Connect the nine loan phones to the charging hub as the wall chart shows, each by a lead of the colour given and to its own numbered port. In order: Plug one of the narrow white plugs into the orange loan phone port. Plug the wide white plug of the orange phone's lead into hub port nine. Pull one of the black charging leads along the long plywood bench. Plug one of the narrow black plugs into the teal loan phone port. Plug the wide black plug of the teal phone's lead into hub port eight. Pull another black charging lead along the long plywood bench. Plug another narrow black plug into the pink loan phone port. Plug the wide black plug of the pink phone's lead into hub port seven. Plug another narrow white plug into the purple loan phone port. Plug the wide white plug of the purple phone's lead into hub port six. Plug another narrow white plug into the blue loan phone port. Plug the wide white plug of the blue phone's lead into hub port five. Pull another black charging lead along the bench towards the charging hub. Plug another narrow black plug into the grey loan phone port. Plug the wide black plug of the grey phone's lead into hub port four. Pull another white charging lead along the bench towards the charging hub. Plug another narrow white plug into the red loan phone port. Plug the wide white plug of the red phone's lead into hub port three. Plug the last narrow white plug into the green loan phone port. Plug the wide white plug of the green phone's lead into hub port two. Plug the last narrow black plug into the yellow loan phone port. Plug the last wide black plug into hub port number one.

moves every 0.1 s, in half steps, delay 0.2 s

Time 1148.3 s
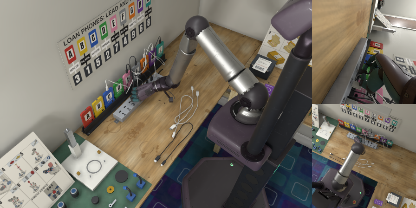C550 R474782502430550551439496421004t516533606i518560609m507545563r490543556l478542551e546669489

R505508503502488500500
R505508503500486498500
R504510501500488498500
R504510501
hold
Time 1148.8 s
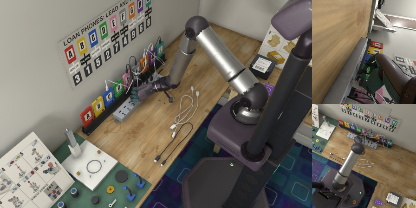C550 R474782502429549550441496420004t517533606i518559609m507545563r490543556l478542551e546669489

hold
hold
R502504500500500500500t504517492i503483490
R501498496t501506498i501494497
R501498496500500502500t500499500i500501500
R502496498t500496501i499503500
